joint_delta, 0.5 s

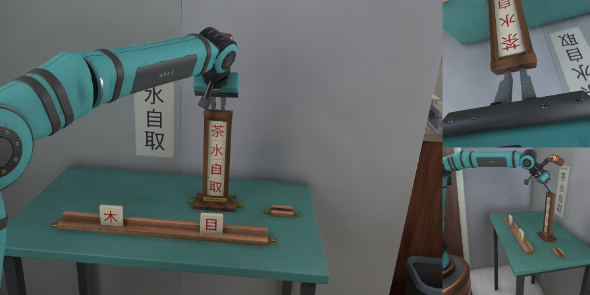R joints 33 8 80 23 57 -36, 773 -380 304, 66 -5 -75, 6 100 -1, 16. Camera -356 -408 612, 93 1 -36, 3 -100 4

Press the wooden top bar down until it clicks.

R519468497498543497554
